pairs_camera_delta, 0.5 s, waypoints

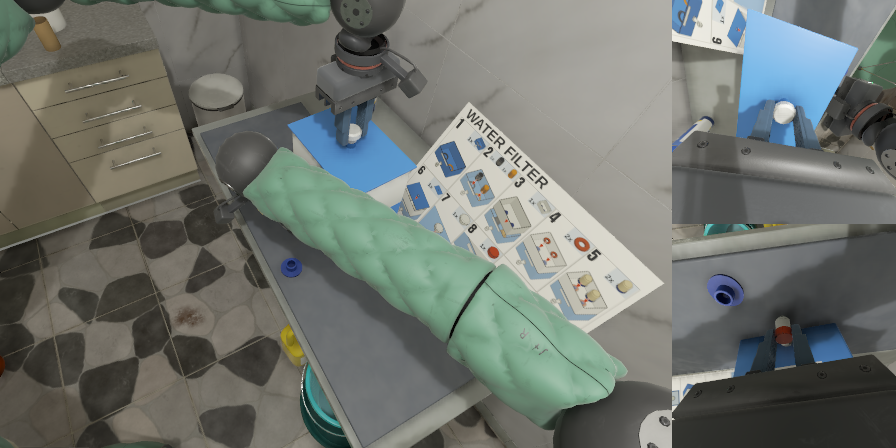R -65 -7 745, 25 35 90, -59 -68 43, 22. L 25 -145 644, -5 57 82, -81 46 -37, 27. Camera 664, 5 -57 -82

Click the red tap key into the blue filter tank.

R: position x=+0 y=+0 z=+0 rotation rx=+0.0 ry=+0.0 rz=-0.1 grip=+19 | L: position x=+0 y=+0 z=+0 rotation rx=+0.0 ry=+0.1 rz=+0.0 grip=+12
